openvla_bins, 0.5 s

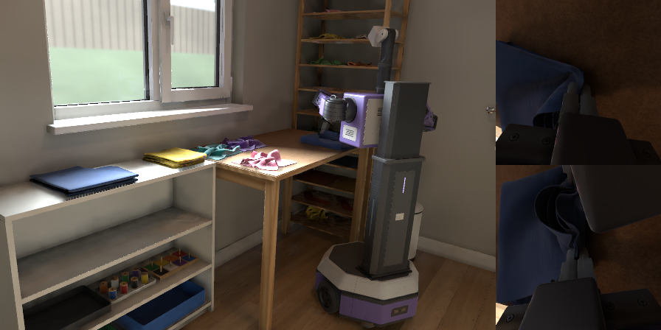R 560 -171 2381, -68 69 24, 44 13 89, 5. L 460 -198 2457, -37 93 -1, 58 24 78, 7. Base. Camera 1243, 3 -97 -25

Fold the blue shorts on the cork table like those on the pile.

130 129 128 92 170 136 0 127 129 130 154 75 122 15 128 128 128
